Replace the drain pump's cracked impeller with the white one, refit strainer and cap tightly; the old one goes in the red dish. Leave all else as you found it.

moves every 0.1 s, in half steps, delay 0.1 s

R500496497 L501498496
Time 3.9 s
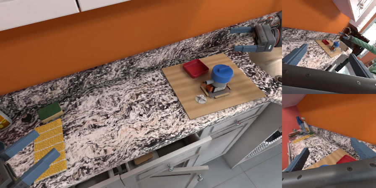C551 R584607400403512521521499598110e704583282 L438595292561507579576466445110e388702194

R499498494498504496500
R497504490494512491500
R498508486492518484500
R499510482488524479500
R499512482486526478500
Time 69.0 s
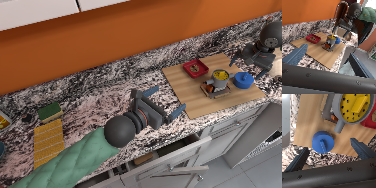C551 R609646393501597526418486555110e703588292 L518621342572518567569495427110e385617220

R529512501517482483500
R520508500511488488500
R510500500
hold
hold
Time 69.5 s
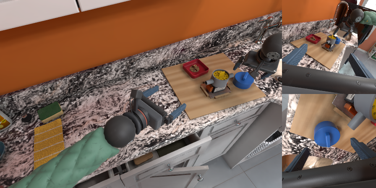C551 R614649394507593537411490544110e703586288 L518621342572518567569495428110e385617220

hold
hold
hold
R499496494
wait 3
R500502500493500502500
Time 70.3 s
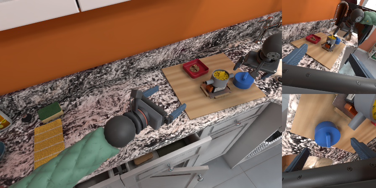C551 R614649394507593537411490544110e703586288 L518621342572518567569495428110e385617220

R500510503483500503500
R502516507474500506500
R502520507468500506500
R504522505467500508500
R503524502468500506500
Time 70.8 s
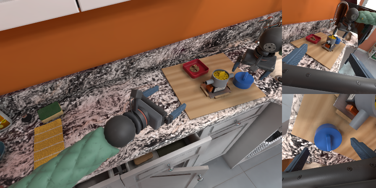C551 R615653396503598517411495545110e702588295 L518621342572518567569495428110e385617221

R502526501475500504500
R500532500482500501500
R501538498492500501500
R501540496497500500500
R501526496
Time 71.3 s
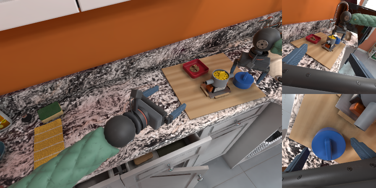C551 R615663396500600500411500546110e700592303 L518621342572518567569495427110e385617220

hold
hold
hold
R500496497500500500464
hold
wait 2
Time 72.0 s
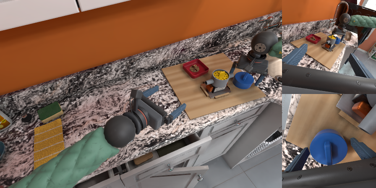C551 R615665396500600500411500546090e700592303 L518621342572518567569495428110e385617220

hold
hold
R502482497500496500500
R500454497500490500500
R497424498502482501500
R492404494500472500500
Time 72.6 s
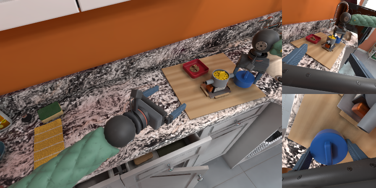C551 R615662396500600500410500543083e700592303 L518621342572518567569495428110e385617220

R483392493500464500500
R474392491500460500500
R461398489500460500500
R447406484500462500500
R430426481500462500500
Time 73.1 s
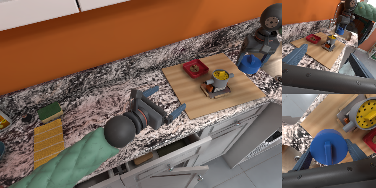C551 R610636395500600501401500513083e699593305 L518621342572518567569495428110e385617220

R413446476500462500500
R406480473500462500500
R406512473500462500500
R422536478499466502500e466534564
R449550485499472502500e478502531
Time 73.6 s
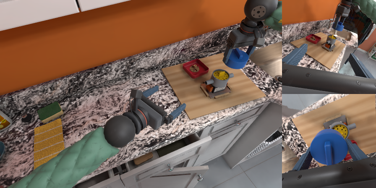C551 R588627390501600501402501479083e691600323 L518621342572518567569495428110e385617220

R475542490500480500500e488492513
R493518492e493500510
hold
hold
hold
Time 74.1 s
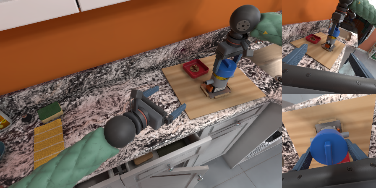C551 R581635388500600500406501465083e689600325 L518621342572518567569495427110e385617220

hold
R500508497
R500520497
R501524498
R501520498500502500500
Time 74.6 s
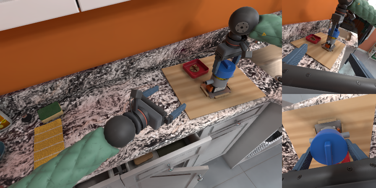C551 R581638388500600500406501465083e689600325 L518621342572518567569495428110e385617220

R500514497500516500500
R500510497502532501500
R501506496502538501500
R501504496500540500500
R500502497500540500500
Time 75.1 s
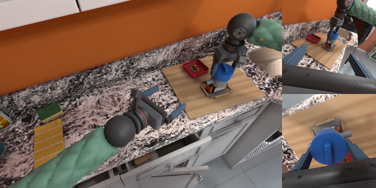C551 R581642388500600501402500483083e689598324 L518621342572518567569495427110e385617220

R501502498499538502500
R501502498499524502500
R502502497502510501500
hold
hold
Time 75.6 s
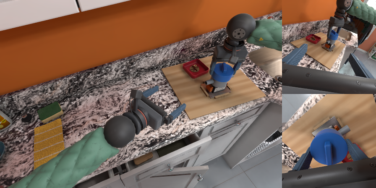C551 R581642388501600500400501508083e689595323 L518621342572518567569495428110e385617221

R500502497500546503508 L518514506494500508500
R500502497500592503500e488462493 L535532516487498515497
R502502497502612501500 L552548523481498523500
R502502497502616501508 L558560530476498527500e561432566
R502502497502616501500 L558564532473498530497e573428573
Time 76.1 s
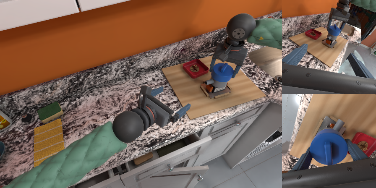C551 R581642388501600500423501564083e687585319 L525629346569533565570495428107e394607231

R501502498502616501500e473434483 L561566532475496531500e578444579
R501502498502612501500 L558564530475496531497e581458579
R501502498503614500500 L555566530473498530500e586466580
R501502498501618498500 L555570530473498530497
R501502498501614498500 L549570528476498530500
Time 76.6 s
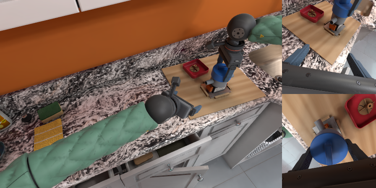C551 R581642388499600500506500600084e681570313 L539645355556562555572497431101e411595246

R501502498501616498500e444418479 L544570522477498528497
R501502498501614498500 L533566516480498525500
R501502498501614498500 L517556507487498515497
R501502498500614497500 L506542502495498506500
R501502498500614497500e411418482 L498526499499498502497
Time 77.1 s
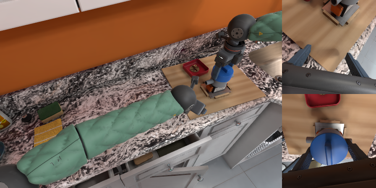C551 R581643388499600500589501546084e668549304 L549664361540582542573500432092e430592261

R501502498498616499500 L500514497
R501502498498614499500 L501506498500500500497
R502502497498616499500e416446493
R501502498498616499500e454478506 L501506498500500500497
R502502497498616499500e482498514
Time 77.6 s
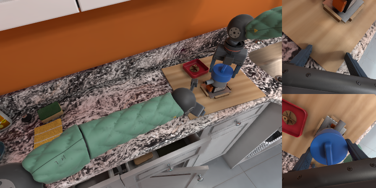C551 R581643388499600501586501448084e648530296 L549667361539582542574500432086e430593262

R502502497500616500500e493504517 L502506497500500500497
R502502497500614500500e496506519
R501502498500616500500e496506519 L502506497500500500497
R501502498500608500511e496508519
R501502498500570500500 L501506498499500502497
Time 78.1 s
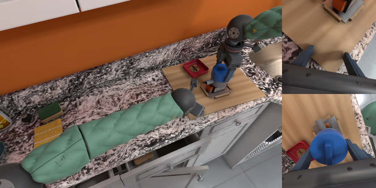C551 R581643388500600501499501400084e646528296 L549667361539581543574500432079e430593262

R500502497500528500500e496506519
L501506498500500500497
R501496496500492500500
R501496496500454500500 L502506497500500500497
R500496497500414500500
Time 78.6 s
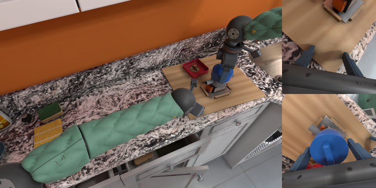C551 R581644388500600500470501405095e647529296 L549667361539582542574500432074e430593262

R501496498500390500500 L502506497499500502497
R501496498500386500500
R500496497500388500500 L502506497500500500497
R498496496500388500500
R500498497500386500500 L501506498500500500497
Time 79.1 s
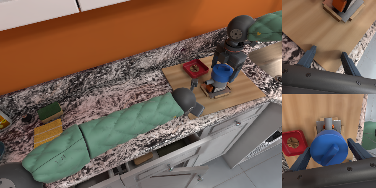C551 R581643388500600500556500417095e667547304 L549667361539582542573500432066e430593262

R500498497501386498500
R500498497501386498500 L501506498500500500497
R500498497500388500500
R500496497500388500500 L501506498500500500497
R500496497500388500500
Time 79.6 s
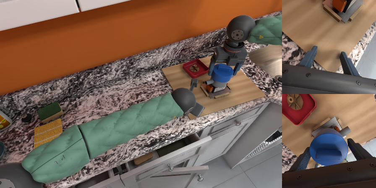C551 R581644388500600500599500516095e683573314 L549667361539582542573500432059e430593262

R500496497501388498500 L502506497500500500497
R500498497501386498500
R501498496498388499500 L502506497500500500497
R501498496498388499500
R501496498500388500500 L501506498500500500497
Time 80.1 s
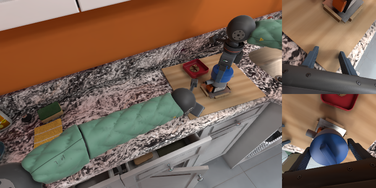C551 R581644388500600500539500592095e688590321 L549667361539582542573500432054e430593262

R500496497500386500500
R500498497500386500500 L501506498499500502497
R500498497500386500500
R501496498501386498500 L502506497500500500497
R500496497501386498500
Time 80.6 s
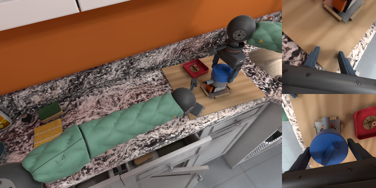C551 R581644388500600500450500587095e690601325 L549667361539582542573500432049e430593262

R500496497500388500500 L502506497500500500497
R500498497500394500500
R502498497500432500500 L502506497500500500497
hold
R500496497 L501506498
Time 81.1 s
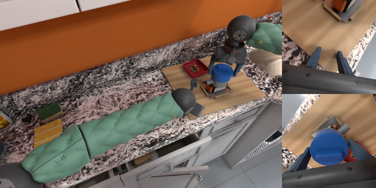C551 R581644388500600500401500515095e690608327 L549667361539582542573500432041e430593262

hold
hold
hold
R500496497501500498497
R500496497501500498496
R500496497500500500500
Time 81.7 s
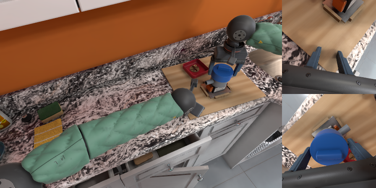C551 R581644388500600501401500513095e690608328 L549667361539582542573500432041e430593262

R500498497500500500497
hold
R501498496500500500497
R502496497
R501496498500500500497
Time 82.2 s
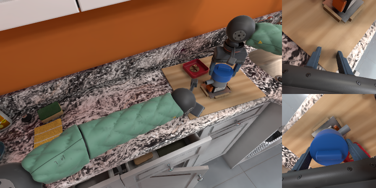C551 R581644388500600500401500513085e690608328 L549667361539582542573500432041e430593262

hold
hold
R501496498500524500500
R501496498500568500500
R501496498500600500500
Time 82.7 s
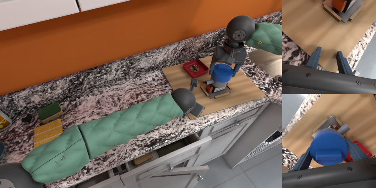C551 R581644388500600500403500525084e690608328 L549667361539582542573500432041e430593262

R501496498502614501500
R501496498502614501500
R501496498500614500500
R502496497502614501500
R501496498502616501500
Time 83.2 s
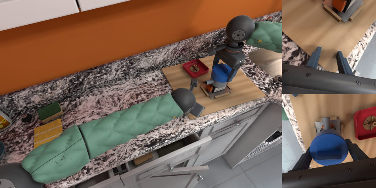C551 R581644388501600500468500595084e689599325 L549667361539582542573500432041e430593262

R501496498502616501500
R502496497502616501500
R502496497501614498500
R502496497501612498500
R502496497501616498500
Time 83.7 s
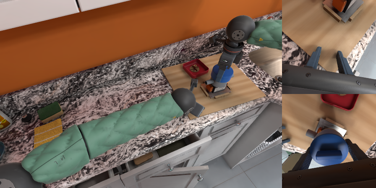C551 R581644388500600500565500576084e687586319 L549667361539582542573500432041e430593262

R502496497501614498500
R502496497501614498500
R502496497501612498500
R502496497501612498500
R501496496501614498500
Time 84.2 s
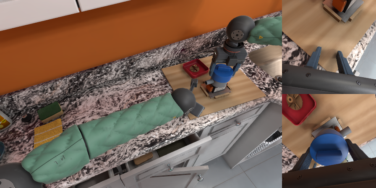C551 R581644388500600500599500485084e681568312 L549667361539582542573500432041e430593262

R501496496501616498500
R501496496501614498500
R501496496501614498500
R501496496500612500500
R501496496500614500500
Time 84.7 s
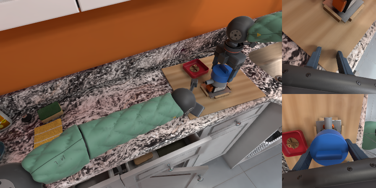C551 R581644388500600500529500404084e663543302 L549667361539582542573500432041e430593262

R501496496500614500500
R500496497501590498510
R502496497500546497500
hold
hold
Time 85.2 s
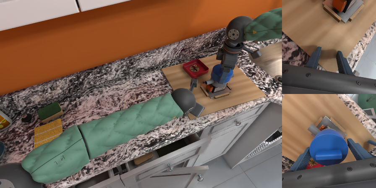C551 R581644388500600500468500405094e648530297 L549667361539581543573500432041e430594262

R501496498500474500500
R500496497500432500500
R500498497500398500500
R500498497500388500500e584588548
R500498497500386500500
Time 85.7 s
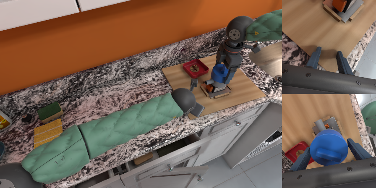C551 R581644388500600500520500402094e658538300 L549667361539582542573500432041e430593262

R500496497500388500500
R500496497500386500500
R500496497500388500500
R500498497500390500500
R500498497500386500500
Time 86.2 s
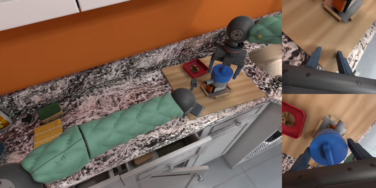C551 R581644388500600500594500465094e676560309 L549667361539582542573500432041e430593262

R500498497500386500500
R500496497501388498500
R500496497501390498500
R500496497500386500500
R500498497500386500500
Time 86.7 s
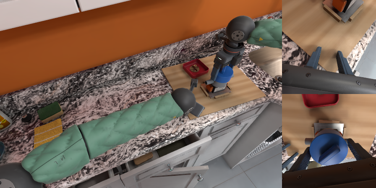C551 R581644388501600500579499562094e685580317 L549667361539582542573500432041e430593262

R501498496500388500500
R501498496500386500500
R500496497500388500500
R500496497500388500500
R500498497498384499500
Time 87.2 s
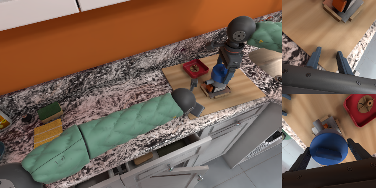C551 R581644388500600500489500599094e689595323 L549667361539582542573500432041e430593262

R500498497501386498500
R500498497501386498500
R500496497500388500500
R500496497498386499500
R501496498500410500500
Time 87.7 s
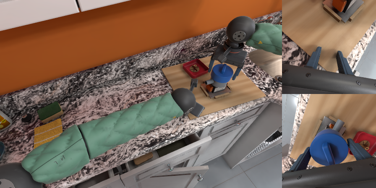C551 R581644388500600500410500543094e690606327 L549667361539582542573500432041e430593262

R500498497500454500500
hold
hold
hold
R501496498500500500497
R501496498500500500496
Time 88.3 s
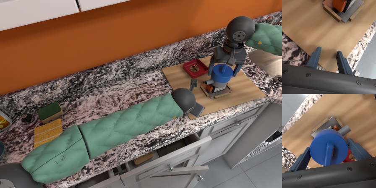C551 R581644388500600500401500513094e690609328 L549667361539582542573500432041e430594262

hold
hold
hold
hold
R500496497500500500497
hold
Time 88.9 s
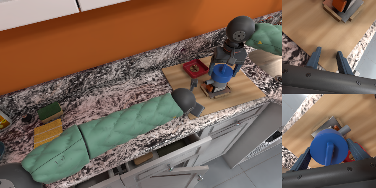C551 R581644388500600500401500513087e690609328 L549667361539582542573500432041e430594262

R500496497500500500497
hold
hold
hold
R501498496501524498500
R501498496501566498500
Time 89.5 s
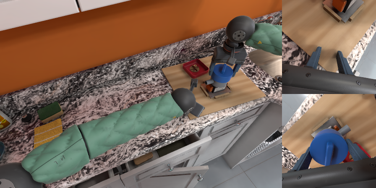C551 R581644388500600500402500519085e690608328 L549667361539582542573500432041e430593262

R501498496500598500500
R501498496500612500500
R501498496500612500500
R500498497500614500500
R500498497500614500500
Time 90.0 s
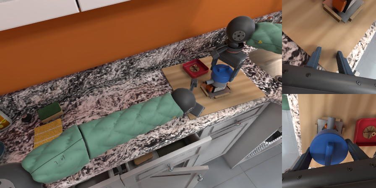C551 R581644388500600500457500590085e689600325 L549667361539582542573500432041e430593262

R500498497501612498500
R500498497501614498500
R500498497502614501500
R500498497502612501500
R501498496500610500500
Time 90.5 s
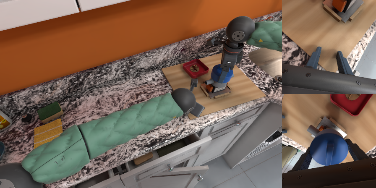C551 R581645388500600500545500589085e688590321 L549667361539582542573500432041e430594262

R501498496500612500500
R500498497500610500500
R500498497500610500500
R500498497500610500500
R500498497500610500500
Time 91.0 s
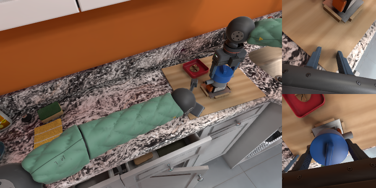C551 R581645388500600500600500510085e683574315 L549667361539582542573500432041e430594262

R501498496500612500500
R499498494500614500500
R499498494500612500500
R500498497500612500500
R501498498500614500500e433428483
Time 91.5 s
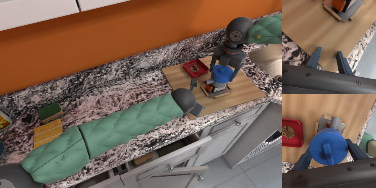C551 R580645388500600500563500422085e672554307 L549667361539582542573500432041e430594262

R501496498500614500497
R504496498500618500500
R502496497500592500500
R504498495502554501500
R506498495500526500508
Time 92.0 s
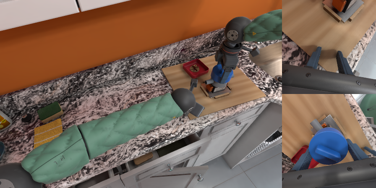C551 R580645388501600500484500401085e655536300 L549667361540581542573500432041e430594262

hold
hold
R504498495500508500500
hold
hold
R502498494500504500490
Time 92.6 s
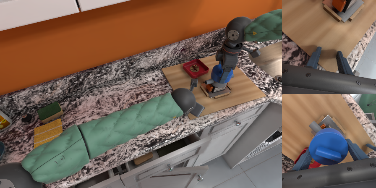C551 R580645388500600500479500402084e653534299 L549667361539582542573500432041e430593262

hold
hold
hold
R502498494500508500500e498506516
R502498494500516500500e500510517
R504498495500520500500e498508516
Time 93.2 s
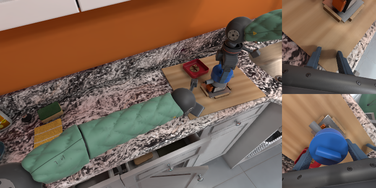C551 R580645388500600500478500402083e655536300 L549667361539582542573500432041e430593262

hold
hold
R502498494500520500527
hold
hold
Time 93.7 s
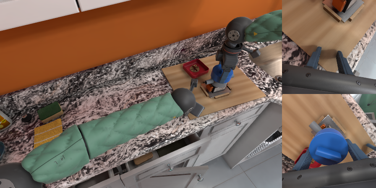C551 R580645388500600501478501402083e656536300 L549667361539582542573500432041e430594262

hold
hold
R501496498
R501492498e500508517 L502504497
R501470498e527526517 L501492496
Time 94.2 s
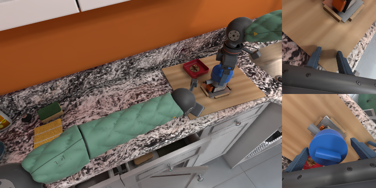C551 R581645388500600500470500405110e654535299 L549667361539582542573500432041e430594262

R500448497501498498500e553546516 L496476492499500502540
R500434493506494499500e567558514 L489452482500500500540
R499432487511488498500e556548504 L478432472500500500540
R500438476518480496500e554544497 L467424464500500500540
R499446464525474493500e551540488 L459424458500500500540
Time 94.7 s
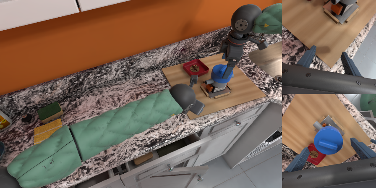C551 R581632387501600505476506403110e667544298 L546657357539582542573500432078e427590258

R499452460526472494500e561550488 L457428457500500500527
R500456456526472494500e555546483 L459434458
R501460454525472493500e550544479 L466448465500500500500
R503462452525474493500e551552485 L474460471
R502462450526474494500e549550481 L481472479
